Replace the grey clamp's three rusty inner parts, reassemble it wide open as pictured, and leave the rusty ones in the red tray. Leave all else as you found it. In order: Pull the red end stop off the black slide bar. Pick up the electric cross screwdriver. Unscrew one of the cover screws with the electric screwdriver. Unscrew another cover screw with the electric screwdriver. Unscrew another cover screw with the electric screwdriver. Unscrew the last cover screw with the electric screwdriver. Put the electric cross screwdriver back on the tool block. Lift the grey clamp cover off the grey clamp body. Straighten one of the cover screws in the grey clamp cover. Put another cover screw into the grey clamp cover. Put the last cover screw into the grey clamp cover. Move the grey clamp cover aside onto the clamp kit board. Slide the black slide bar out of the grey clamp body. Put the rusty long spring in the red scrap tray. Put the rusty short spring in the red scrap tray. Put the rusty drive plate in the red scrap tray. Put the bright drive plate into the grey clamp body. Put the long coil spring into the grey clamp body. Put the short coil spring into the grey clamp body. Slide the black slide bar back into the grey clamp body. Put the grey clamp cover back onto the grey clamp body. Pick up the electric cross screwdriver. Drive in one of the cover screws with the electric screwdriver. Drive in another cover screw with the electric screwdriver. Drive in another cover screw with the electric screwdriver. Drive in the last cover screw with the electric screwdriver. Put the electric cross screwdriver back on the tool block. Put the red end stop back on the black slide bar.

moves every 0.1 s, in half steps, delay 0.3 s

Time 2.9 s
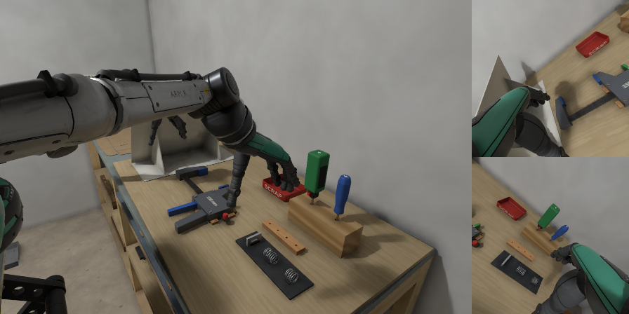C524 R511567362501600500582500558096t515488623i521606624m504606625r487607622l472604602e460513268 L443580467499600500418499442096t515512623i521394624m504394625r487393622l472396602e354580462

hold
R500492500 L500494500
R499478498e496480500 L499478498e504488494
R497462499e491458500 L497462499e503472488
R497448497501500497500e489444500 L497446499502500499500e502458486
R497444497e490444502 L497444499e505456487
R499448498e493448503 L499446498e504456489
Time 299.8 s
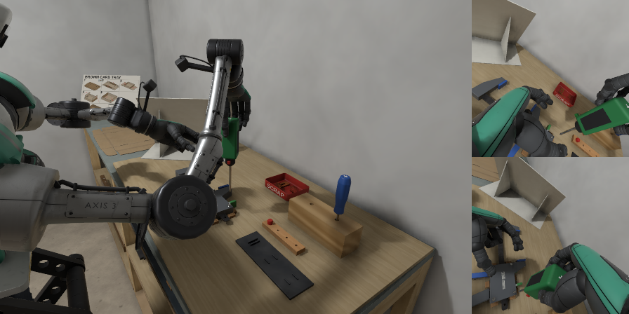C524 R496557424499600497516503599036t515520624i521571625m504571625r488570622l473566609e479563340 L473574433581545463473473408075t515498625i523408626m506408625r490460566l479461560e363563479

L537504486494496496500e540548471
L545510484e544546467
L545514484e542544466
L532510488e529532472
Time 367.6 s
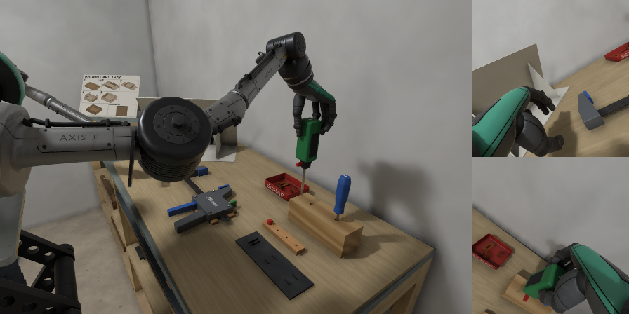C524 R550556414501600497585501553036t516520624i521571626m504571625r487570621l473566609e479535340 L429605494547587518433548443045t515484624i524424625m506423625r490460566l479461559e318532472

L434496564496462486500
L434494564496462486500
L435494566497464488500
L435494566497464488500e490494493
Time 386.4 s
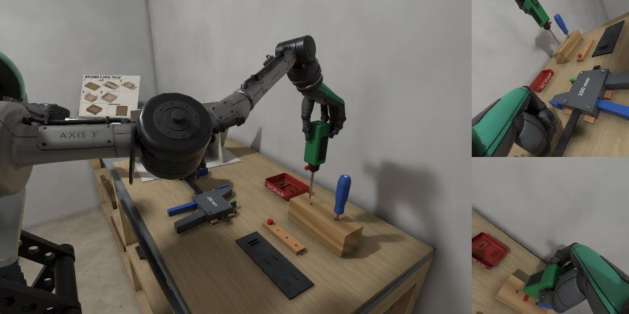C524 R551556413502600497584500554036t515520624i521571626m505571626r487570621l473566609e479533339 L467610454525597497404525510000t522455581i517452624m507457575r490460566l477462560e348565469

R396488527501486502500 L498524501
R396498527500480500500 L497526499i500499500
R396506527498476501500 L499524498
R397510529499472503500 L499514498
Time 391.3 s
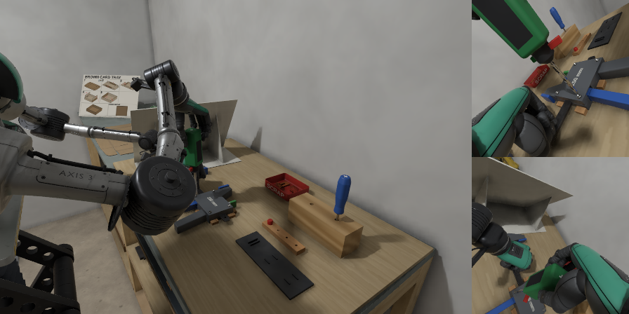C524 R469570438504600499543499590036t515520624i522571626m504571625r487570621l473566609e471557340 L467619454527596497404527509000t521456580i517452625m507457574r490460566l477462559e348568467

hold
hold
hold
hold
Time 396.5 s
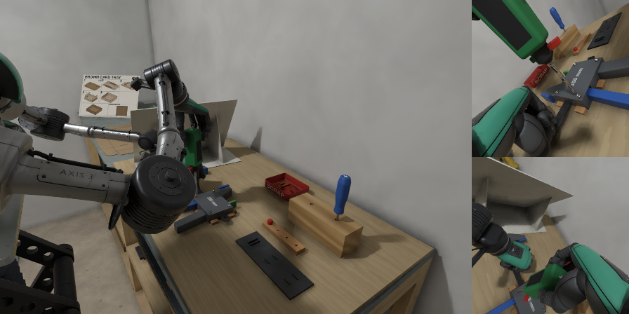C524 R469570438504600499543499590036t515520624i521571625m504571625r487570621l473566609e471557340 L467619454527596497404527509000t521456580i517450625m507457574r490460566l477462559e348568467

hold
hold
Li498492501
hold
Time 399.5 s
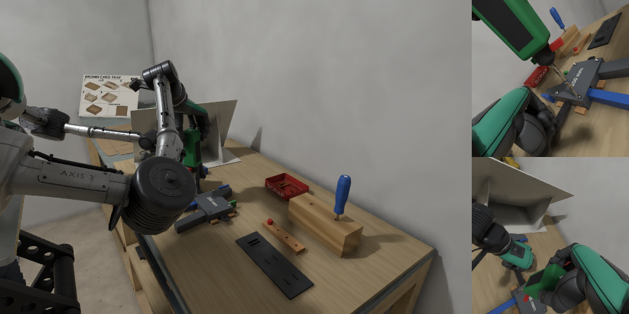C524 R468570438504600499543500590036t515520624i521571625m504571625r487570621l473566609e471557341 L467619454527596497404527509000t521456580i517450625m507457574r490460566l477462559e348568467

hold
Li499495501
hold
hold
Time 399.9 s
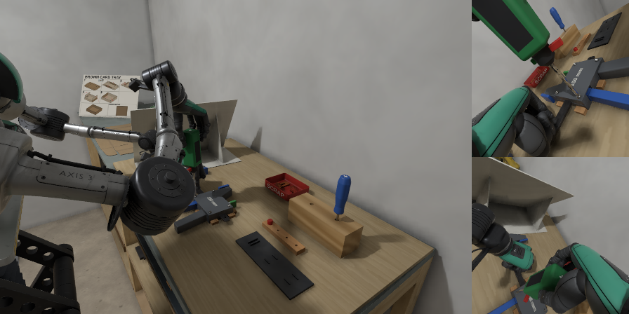C524 R468571438504600499543499590036t515520624i521571625m504571625r487570621l473566609e471558341 L467619454527596497404527509000t521456580i517449625m507457574r490460566l477462559e348568467

hold
Rt508540486i500481495r500493498 Li499495501
Rt512540486
hold
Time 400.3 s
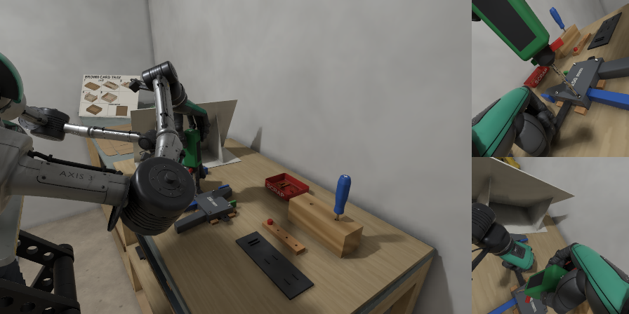C524 R468571438504600499542499591036t509520624i521569625m504572625r487572622l473566609e471558341 L467619454527596497404527509000t521456580i517449625m507457574r490460566l477462559e348568467

Rt516540486i498485495m499486496r501493498 Li499496500
hold
Rt519539487
hold
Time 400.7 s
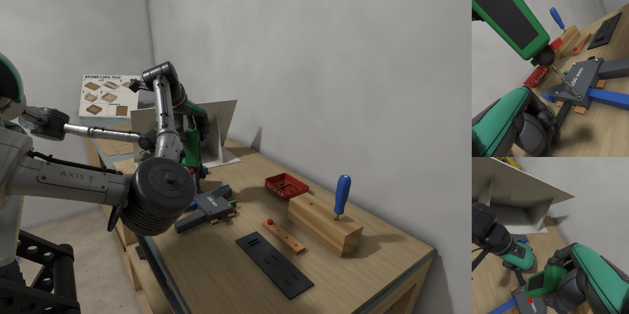C524 R468571438504600499541499591035t506520623i523567625m506573625r486572621l473566609e471558340 L467619454527596497404527509000t521456580i517449625m507457574r490460566l477462559e348568467

Rt521540486i498485496r501493498
hold
Rt522540486
Rt523540485
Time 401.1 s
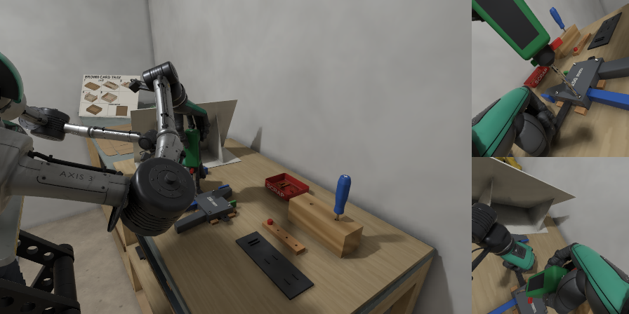C524 R468571438504600499541499591035t506520623i523567625m506573625r487573621l473566609e471558340 L467619454527596497404527509000t521456580i517450625m507457574r490460566l477462559e348568467

R504506500498502501500
R504500498498490501500t523540485r501494498e508494492
R504496498498478501500
R504496498500474500500
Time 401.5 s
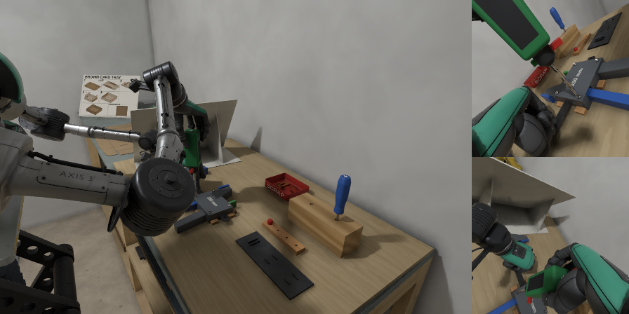C524 R468571438504600499540499592036t508520623i523568625m506573625r486572621l473566609e471558340 L467619454527596497404527509000t521456580i517450625m507457574r490460566l477462559e348568467

R501496497500474500500t519539485i497482494 Li499495501
R501496497499476498500t516538486r500496499
R500494500499478498500 Li499494501
R500492500500484500500t512536487i499479494
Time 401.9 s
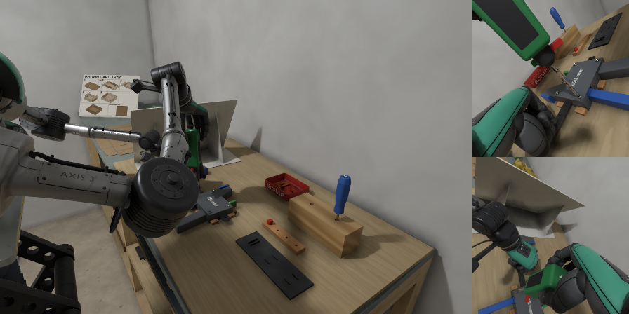C524 R469571437504600499523500597036t515520624i523570626m505573626r487570620l473566609e473557338 L468619454527596497404527509000t521456580i517450625m507457574r490460566l477462559e348568467

R500490500500490500500
R500488500500492500500t508535487m500488496r501498500
R500486500500490500500
R500486500502490499500t505534488 Li499493501
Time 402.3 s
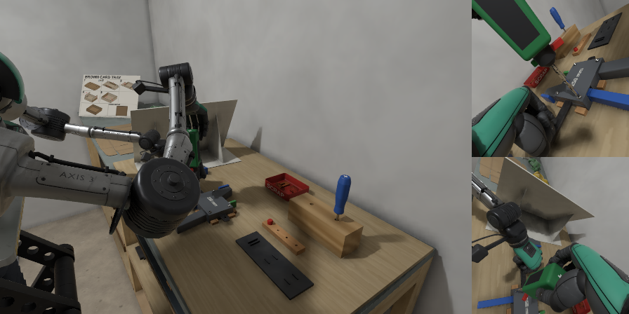C524 R469570437505600499506500600035t521521624i521572626m504571626r486568620l473566609e473556337 L467619454527596497404527509000t521456580i517450625m507457574r490460566l477462559e348568467

R498486501502492499500t504533489 Li499493501
R497486499501490502500t502532489i499479494
R499486498501492502500m500490496
R499494498498496501500t499531490 Li499493501
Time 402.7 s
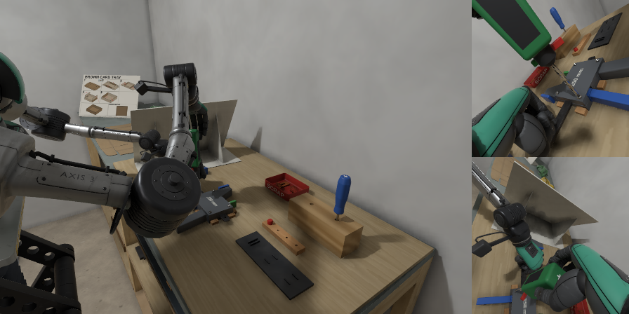C524 R469570437505600500498500600035t523521624i521572626m504571626r487567620l473566609e473556337 L468619454527596497404527510000t521456580i517450625m507457574r490460566l477462559e348568467

Rt497532490r501499500
Rt496533489i499478494r501498500
R503500501500500500500
R503496501t496534488
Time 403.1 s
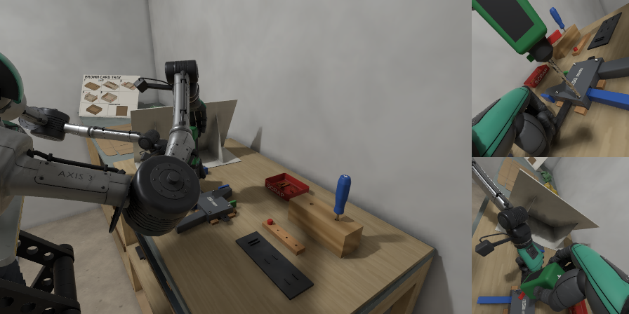C524 R468568437505600501493500600034t525521624i521572626m503570625r487567620l473566609e474555337 L467619454527596497404527509000t521456580i517449625m507457574r490460566l477462559e348568467

R504488500500504500500
R505484502500512500500t495534488i500478493m501490496
R504488505500522500500
R505494506500530500500t495534488
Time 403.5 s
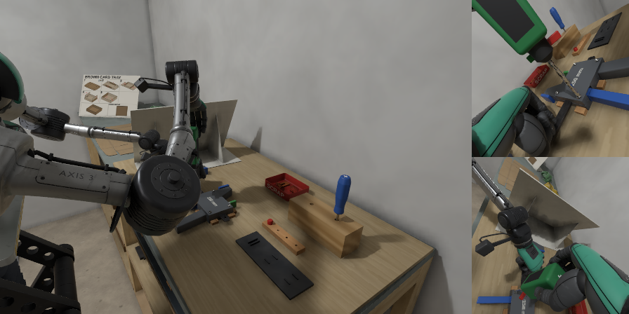C524 R468568437505600501493500600035t523521624i520572626m503570625r488567621l473566609e474555337 L467619454527596497404527509000t521456580i517449625m507457574r490460566l477462559e348568467

R508496508500532500500t495536487i500478493m501489496r500496499
R508496508500534500500t496537486i500477493
R507498506500534500500t497538486
R507498506500534500500r501495499
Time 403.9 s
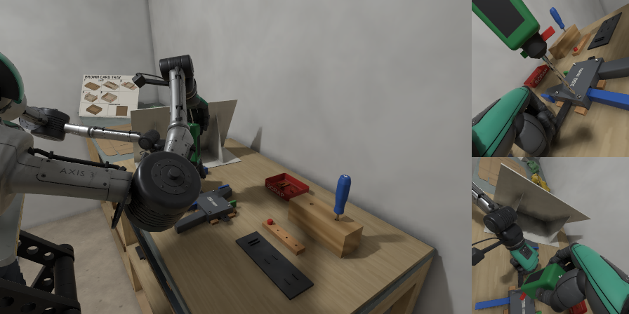C524 R469566438505600500510500599035t520521624i520572626m503571625r488568621l473566609e474554338 L467619454527596497404527509000t521456580i517449625m507457574r490460566l477462559e348568467

R510498509500532500500
R519500513500526500500
R540504526498514501500t497537487i499478494
R552506534
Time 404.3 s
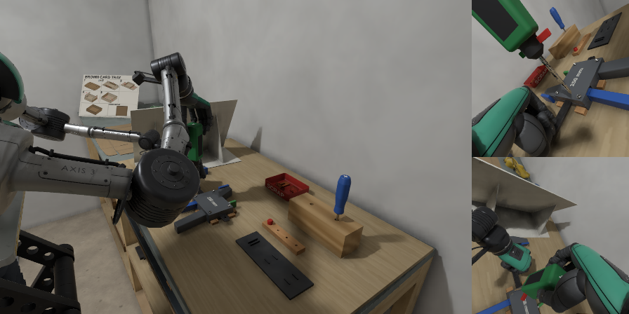C524 R471566439504600499534499594035t518521624i521571626m504571625r487569621l473566609e473554341 L467619454527596497404527509000t521456580i517449625m507457574r490460566l477462559e348568467

R551506530
R537504523t499537487i500480494
R518500512501500497500
Rt499535487i500481494
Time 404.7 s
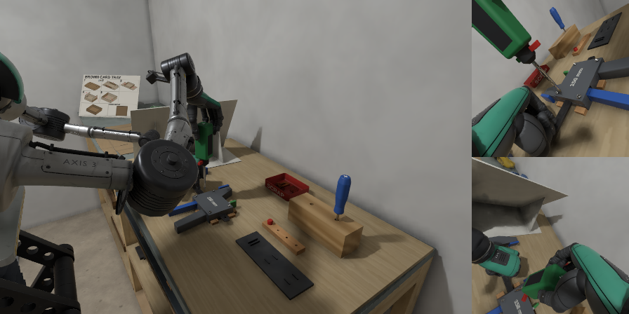C524 R479567444503600498543501590036t516520625i521571626m504571625r487569621l473566609e472552345 L467619454527596497404527509000t521456580i517450625m507457574r490460566l477462559e348568467

hold
hold
R503500501t501537487i499482495
Rt501539487
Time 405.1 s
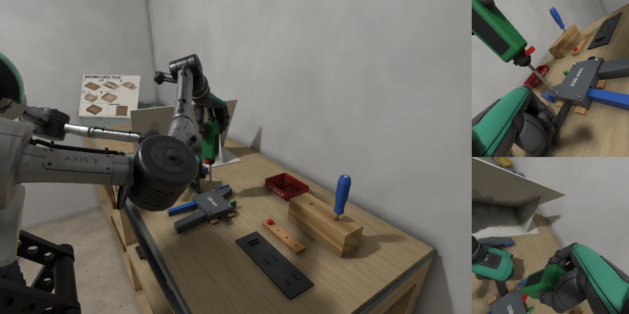C524 R482567446504600498543500590036t515520624i522570626m504571625r487570621l473566609e471551346 L467619454527596497404527509000t521456580i517449625m507457574r490460566l477462559e348568467

R503502501499504498500
R503502503499508494500e503492501
R503504503499506494500
R503506503t502538487
R501508502
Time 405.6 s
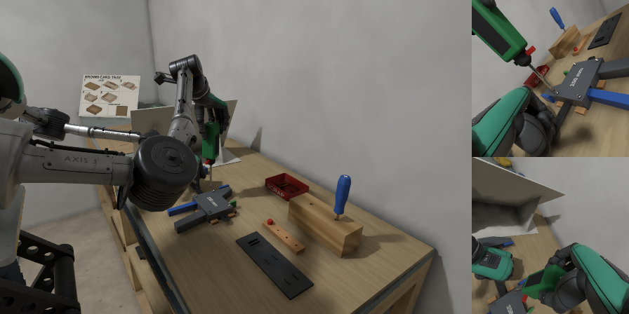C524 R482568446505600498544500590036t514520624i522570626m504571625r487570621l473566609e471551346 L467619454527596497404527509000t521456580i517449625m507457574r490460566l477462559e348568467

R501510502
R502510499
R502510499
R501510502
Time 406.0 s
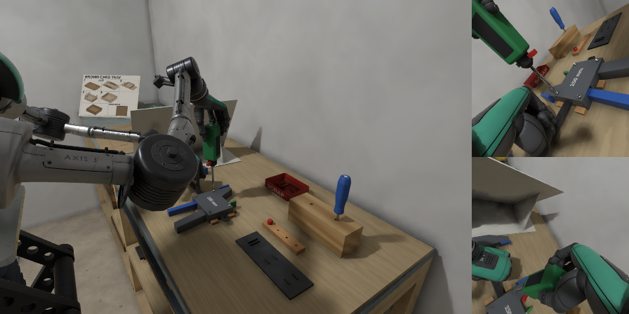C524 R483569446508600497546499589036t514520624i522570626m504571625r487570621l473566609e472551346 L467619454527596497404527509000t521456580i517450625m507457574r490460566l477462559e348568467

R501516502
R503516501
R504516500498502501500
Rt503537487
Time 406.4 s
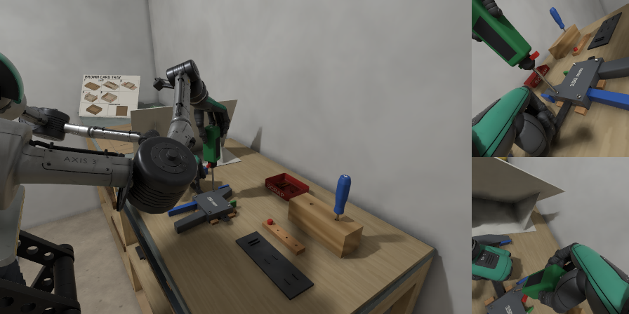C524 R483570446508600498546498589036t514520624i522570626m504571625r487570621l473566609e471551346 L467619454527596497404527509000t521456580i517449625m507457574r490460566l477462559e348568467

hold
Rt507538487i498483495 Li499495501
Rt512539487
Rt516539487i498487496r501491497
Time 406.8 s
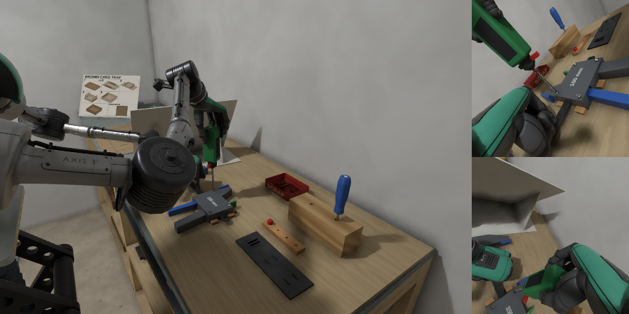C524 R482571446508600498546498589036t511520624i522569625m504572625r487571622l473566609e471552346 L467619454527596497404527509000t521456580i517449625m507457574r490460566l477462559e348568467

Rt518539487
Rt520540487m498486496 Li499496500
Rt522541486i498487496m498485496
Rt523541485r501492498
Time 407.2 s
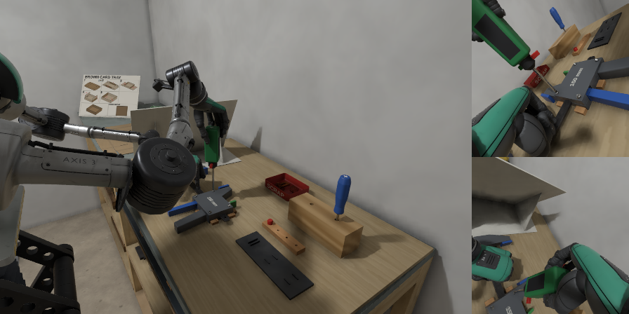C524 R482571446508600498545498589035t504519623i522567625m506573625r487573622l473566609e471552346 L467619454527596497404527509000t521456580i517449625m507457574r490460566l477462559e348568467

Rt525541485
hold
hold
hold
